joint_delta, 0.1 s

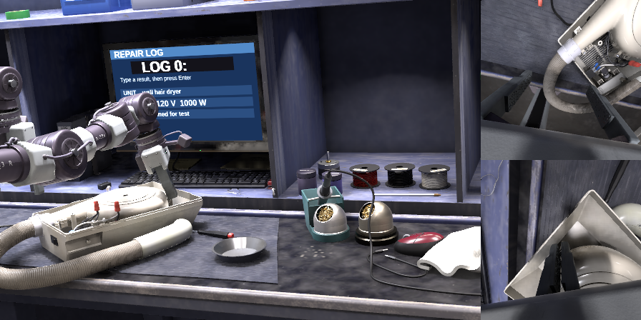R joints 74 8 -11 28 7 -94 57, 748 -325 980, 12 -22 -97, -92 -39 -2, 5. L joints 134 -14 -134 83 -37 48 -167, 508 -79 1078, 0 0 -100, 0 -100 0, 104. Torso joints 735. Camera -829 -1184 1507, 89 38 -24, 37 -92 -10

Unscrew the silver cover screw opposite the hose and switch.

R505503519491465507461495 L500499500499500500500500
